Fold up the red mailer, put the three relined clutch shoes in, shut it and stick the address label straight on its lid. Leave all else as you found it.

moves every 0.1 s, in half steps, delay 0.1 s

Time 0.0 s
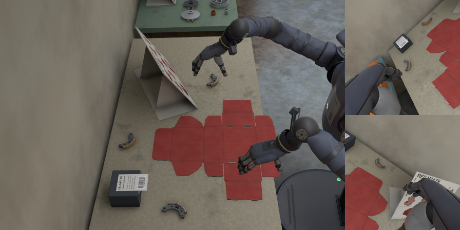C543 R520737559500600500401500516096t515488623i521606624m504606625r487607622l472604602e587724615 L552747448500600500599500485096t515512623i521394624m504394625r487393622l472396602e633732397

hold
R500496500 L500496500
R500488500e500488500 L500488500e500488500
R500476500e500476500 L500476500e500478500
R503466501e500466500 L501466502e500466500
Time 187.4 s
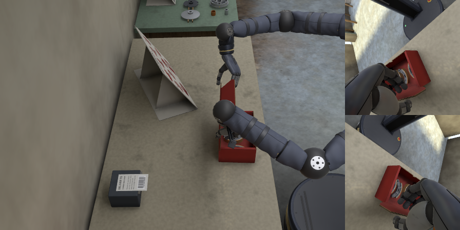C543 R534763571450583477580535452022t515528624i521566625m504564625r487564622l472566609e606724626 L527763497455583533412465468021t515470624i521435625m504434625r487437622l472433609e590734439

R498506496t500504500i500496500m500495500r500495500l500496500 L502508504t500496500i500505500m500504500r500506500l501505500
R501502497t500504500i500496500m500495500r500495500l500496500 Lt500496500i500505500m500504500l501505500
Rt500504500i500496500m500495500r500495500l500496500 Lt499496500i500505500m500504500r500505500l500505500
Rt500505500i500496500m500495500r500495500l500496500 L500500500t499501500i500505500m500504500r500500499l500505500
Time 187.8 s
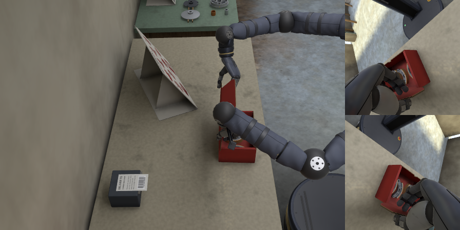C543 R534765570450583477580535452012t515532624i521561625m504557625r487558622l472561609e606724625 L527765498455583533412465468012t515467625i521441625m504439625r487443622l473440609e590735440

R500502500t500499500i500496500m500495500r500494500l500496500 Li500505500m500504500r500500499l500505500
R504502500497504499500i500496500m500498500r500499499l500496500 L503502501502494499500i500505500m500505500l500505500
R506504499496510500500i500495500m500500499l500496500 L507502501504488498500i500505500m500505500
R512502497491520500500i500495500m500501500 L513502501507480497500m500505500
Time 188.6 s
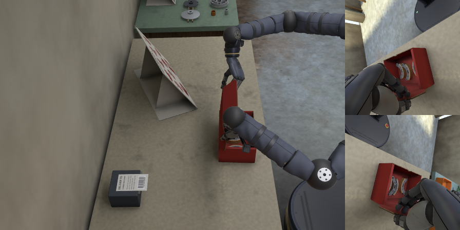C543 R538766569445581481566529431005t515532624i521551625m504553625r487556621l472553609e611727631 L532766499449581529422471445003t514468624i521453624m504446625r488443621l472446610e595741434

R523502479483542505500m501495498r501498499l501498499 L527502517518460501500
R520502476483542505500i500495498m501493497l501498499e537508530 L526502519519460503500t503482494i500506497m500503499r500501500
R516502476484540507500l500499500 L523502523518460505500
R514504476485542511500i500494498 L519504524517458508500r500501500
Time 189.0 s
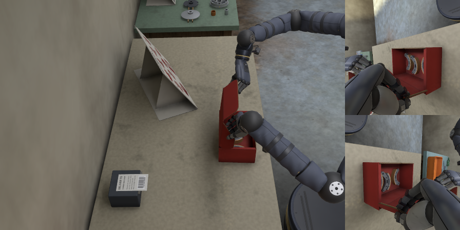C543 R543766565437577490541522411000t516536623i521550624m504552625r488554620l473551609e620731638 L537766501440577522443479421000t514467624i520454624m504449623r487444621l472448609e603749427

R513504475486544513500r500501500 L517506523517456508500t502482494i499505498r500501500
R511506475486542513500 L515506524516458511500
R509506476487540515500 L513508525515460513500
R510508478488538518500 L512510523514462516500
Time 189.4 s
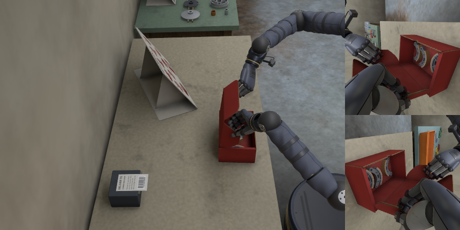C543 R545767560429571503509514401000t516536624i521550624m504551625r488555620l473551609e625733642 L540766505430570510472486405000t514466624i520453624m504450623r487445621l472448609e611756424

R510510478491536519500 L513512520513466519500
R513514479492532526500 L515514520512468523500
R515518480493528529500 L518518516514472527500
R520524487496520535500 L522526510512480532500
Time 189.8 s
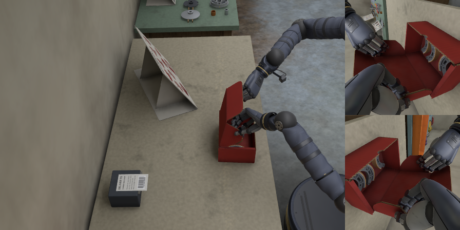C543 R547768556421559517483506402000t515536623i521550624m504550625r488555620l473551609e629743639 L543768509419559498498494400000t514466624i520453624m504450623r487445621l472448609e620765427

R523530492500514539500 L525530507508488538500
R527536497503506542500 L527538501505494541500
R527542497503502542500 L526544499504498544500
R525546498504502540500 L523548498502500540500
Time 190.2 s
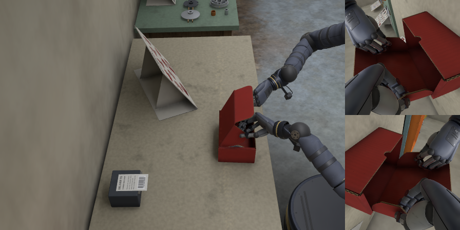C543 R552773555409535523475498403000t515536623i521550624m504550625r488555620l473551609e641759635 L548773510407535495507502400000t514466624i520453624m504450623r487445621l472448609e638776429

R522546499504500533500t500514496i499493497 L519548498502502534500
R515542500503500527500 L514544498501500528500
R511540500503500523500 L511542500499500522500
R507530501503502516500 L504534500498500516500
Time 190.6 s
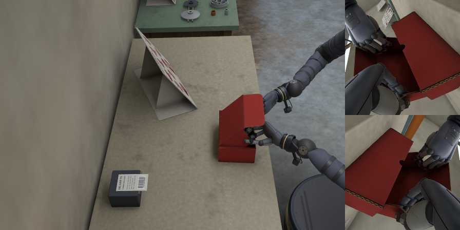C543 R557781554404513523476494403000t515537624i520550624m504550625r488555620l473551609e658771629 L552781509401513496505506400000t514465624i520453624m504450623r487445621l472448609e657782433

R503522501503502512500 L502524499499500512500
R500512500
R498506501
L496504502500500500500
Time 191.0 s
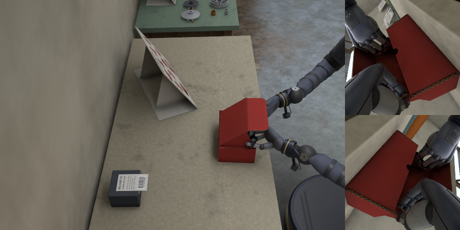C543 R558784554403506523476494403000t515537624i520550624m504550625r488555620l473551609e667778622 L553784509400506496504507400000t514465624i520453625m504450623r487445621l472448609e663784437

hold
hold
Lt502488497i500505498r500501500
Lt501496499i500502499
Lt500501500i500499500m500499500r500499500l500499500
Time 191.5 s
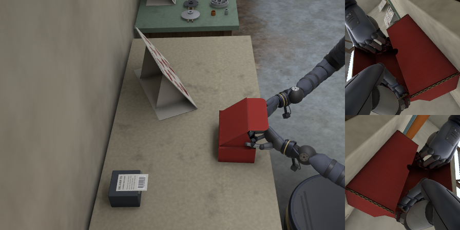C543 R558784554403506524476494403000t515537624i520550624m504550625r488555620l473551609e667778621 L553784509400506496504507400000t514466624i520453625m504450623r487446621l472448609e663784437

Lt500502499i500497501m500497500r500497500l500498500
Lt500502499i500493502m500496500r500495500l500496500
Lt501503500m500495501r500495500l500495500
Ri500491496 Lt501511500i500480501m500487501r500491500l499486500
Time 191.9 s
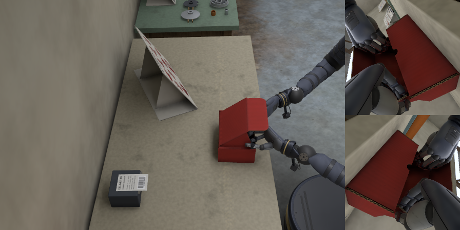C543 R558784554403506524476494403000t515537624i520550624m504550625r488555620l473551609e667778621 L553784509400506496504507400005t513469624i520452625m504447623r487442621l472445609e663784437

Li500481501m500486501r500490500l499488501
Lt501504500i501486500m500489501r500492500l500491501
Lt501498500i501494499m500495501l501494500
Lt501497501
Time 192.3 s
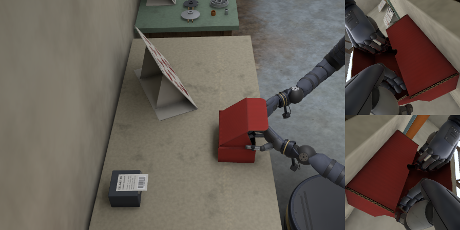C543 R558784554403506524476494403000t515536624i522549624m504550625r488555620l473551609e667778622 L553784509400506496504507400030t514478624i521433626m504432624r487432621l472432610e663784437

hold
L500500500i500499500
L509500500
L522500501
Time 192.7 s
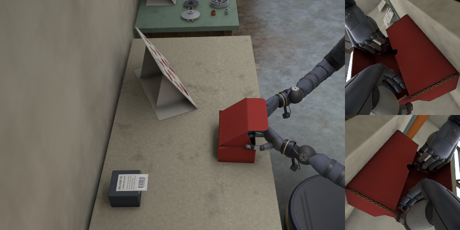C543 R558784554403506524476494403000t515536624i522549624m504550625r488555620l473551609e667778622 L553784509400506496504507400029t515476625i521432625m504432625r487431621l473429609e663784437

L539496500
L553494496
L558488483
L559488470
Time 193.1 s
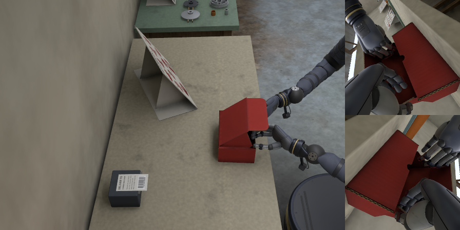C543 R558784554403506524476494403000t515536624i522549624m504550625r488555620l473551609e667778622 L563783509400506496504507400029t515476625i521431625m504432625r487431621l473429609e671784437

L553506457499500498500
L546528451499500494500
L534552452500500491500
L519560459499500487500
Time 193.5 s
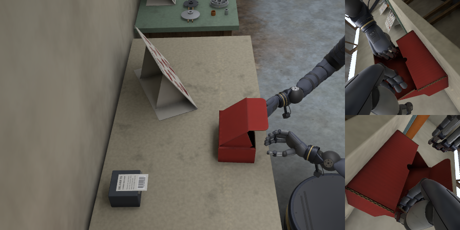C543 R558784554403506524476494403000t515536624i522549624m504550625r488555620l473551609e667778621 L574786500400509496504506400029t515476625i521431625m504432625r487431621l473429609e684778430

L495534465499502478500
L471492469498502470500
L447454473499502463500
L434430474499504459500
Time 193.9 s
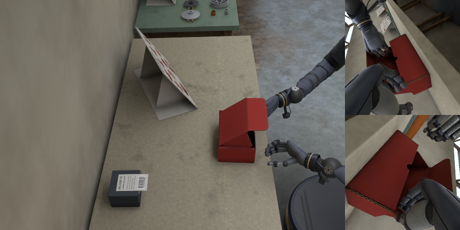C543 R558784554403506524476494403000t515536624i522549624m504550625r488555620l473551609e667778621 L571791492403526497504505400029t515476625i521431625m504432625r487431621l473429609e680773419

Rt501514495m500497499 L431420478498504460500e338410414
L436422478496504462500e359406442
L437424480498504461500e379408464
L434424479498504461500e396416482
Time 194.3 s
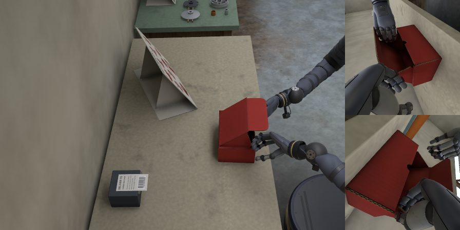C543 R558784554403506524476494403000t515536624i522549624m504550625r488555620l473551609e667778622 L558775487415553499502502400029t515476625i521431625m504432625r487431621l473429609e647755401

L432422480500504461500e407434502
L433424488499504459500
L435428502500504456500
L451448533500506456500
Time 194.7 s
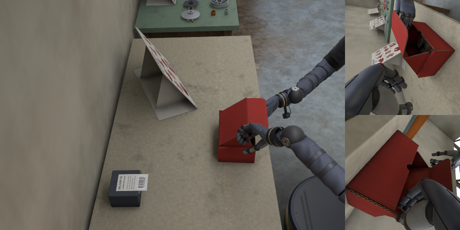C543 R558784554403506524476494403000t515536624i522549624m504550625r488555620l473551609e667778622 L544760484434575500501500400029t515476625i521431625m504432625r487431621l473429609e626741401

L469476564499506459500
L486502592498504460500
L495516607498502461500
L500524614498502461500
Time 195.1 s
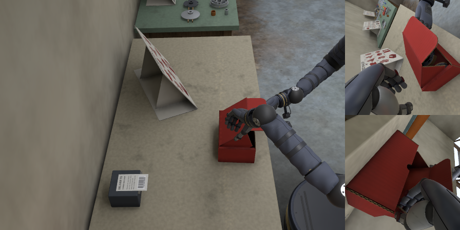C543 R558784554403506524476494403000t515536624i522549624m504550625r488555620l473551609e667778622 L539757498461592501497500400029t515476625i521431625m504432625r487431621l473429609e605739417

L502526613498502461500
L503526610497504464500
L502526604499504468500
L505526581499502474500
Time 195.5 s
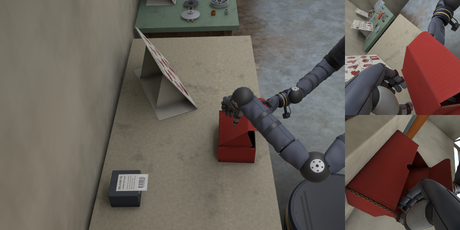C543 R558784554403506524476494403000t515536624i522549624m504550625r488555620l473551609e667778622 L541763523488599500495499400029t515476625i521431625m504432625r487431621l473429609e592739440

L511526554499500483500
L513524525500500491500
L516522506
L513516499
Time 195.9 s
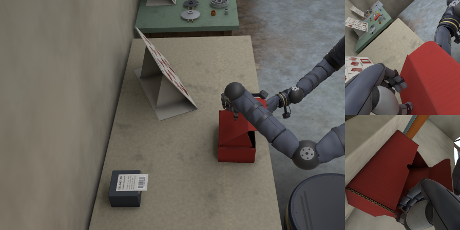C543 R558784554403506524476494403000t515536624i522549624m504550625r488555620l473551609e667778622 L543769533500600500494500400029t515476625i521431625m504432625r487431621l473429609e589740452

L508512499
Rt502514495i498490495 L504506498
hold
hold
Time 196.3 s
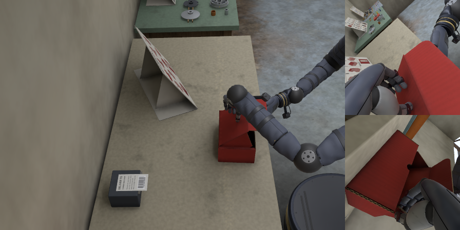C543 R558784554403506524476494403000t515536624i521549624m504550625r488555620l473551609e667778622 L545771533500600500494500400029t515476625i521431625m504432625r487431621l473429609e590742451

Rt501511497i500493497
Rt501504499i500497499m500499500
Rt500499500i500501500m500501500r500501500l500501500
Rt500498500i500502500m500502500r500502500l500502500
Rt500498500i500504500m500504500r500504500l500504500
Rt500497499i500505500m500505500r500505500l500505500
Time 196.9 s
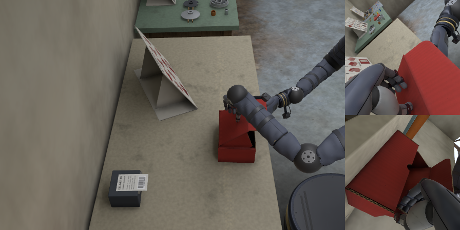C543 R557784554403506524476494403002t515533625i521550624m504551625r488556620l473552609e667778622 L545771533500600500494500400029t515476625i521431625m504432625r487431621l473429609e590742451

Rt501490499i500514501m500511499r500510501l500513500
Rt501480499i500517501m500522500r500515501l499522500
Ri500519501l499520500
Rt500493501i500514501m500513501r499511500l500514500 Li501500500
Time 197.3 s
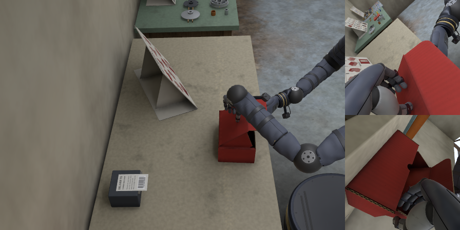C543 R557784554403506524476494403027t515522624i521564625m504564624r488567621l473567609e667778622 L545771532500600500494500400029t515476625i521431625m504432625r487431621l473429609e590742451

hold
hold
Rt500502500m500501500r500501500
hold
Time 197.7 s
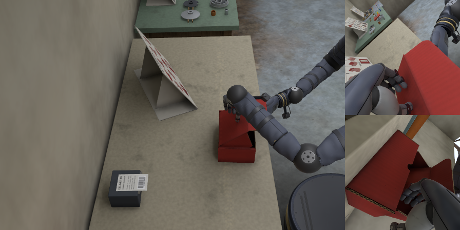C543 R557784554403506524476494403047t515516625i521578626m504578625r487578621l473580609e667778622 L545771532500600500494500400029t515476625i521431625m504432625r487431621l473429609e590742451

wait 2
R502500499
R510500498 Li499500500
R522498495
R538494492
R551492493e533492511
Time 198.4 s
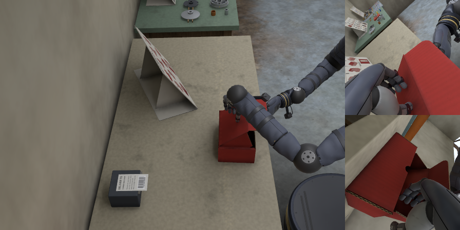C543 R560784553403506524476494403047t515516625i521578626m504578625r487578621l473580609e669778622 L545771532500600500494500400029t515476625i521431625m504432625r487431621l473429609e590742451

R560488502497500499500
R563486514497502497500 Li501500500
R559500524490508491500
R549522531478516484500
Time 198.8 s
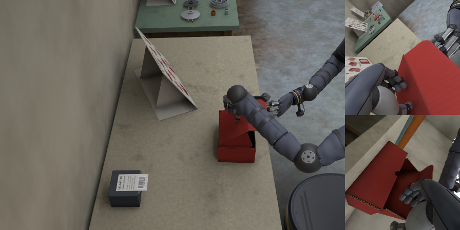C543 R573782555403508524475492403047t515516625i521578626m504578625r487578621l473580609e677775625 L545771532500600500494500400029t515476625i521431625m504432625r487431621l473429609e590742451

R538546527468522477500
R531562517463526470500
R526556510460530468500
R526538504457530467500
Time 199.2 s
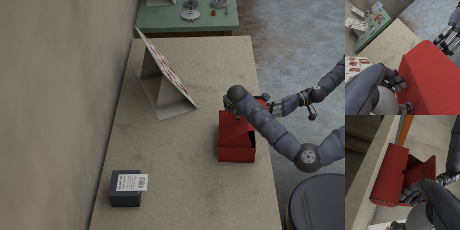C543 R582794560412533535456476413047t515516625i521578626m504578625r487578621l473580609e690775622 L545771532500600500494500400029t515476625i521431625m504432625r487431621l473429609e590742451

R525520502457530467500e515510474
R526510499457530467500e507510477
R524502496457530467500e507512471
R523496492460528468500e504516463
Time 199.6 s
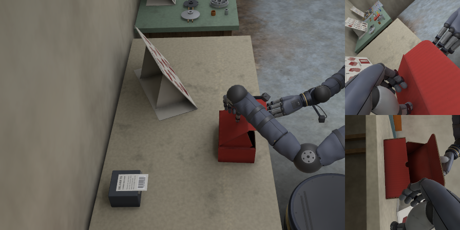C543 R588799561433565536431465436047t515516625i521578626m504578625r487578621l473580609e694778615 L545771533500600500494500400029t515476625i521431625m504432625r487431621l473429609e590742451

R517480479462526469500
R511462465464526472500
R502440445467524475500
R495424428470520476500e412542399
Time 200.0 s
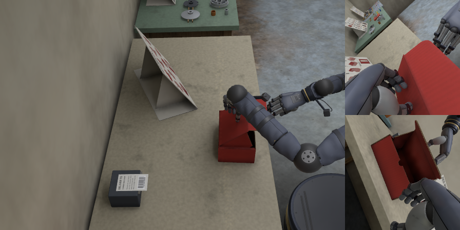C543 R592794555456586526414468461047t515516625i521578626m504578625r487578621l473580609e693783604 L545771533500600500494500400029t515476625i521432625m504432625r487431621l473429609e590742451

R491414421470520476500e364534415
R490414423472520475500e354518411
R493420429472518477500e369500396
R494426433475518478500e378486407
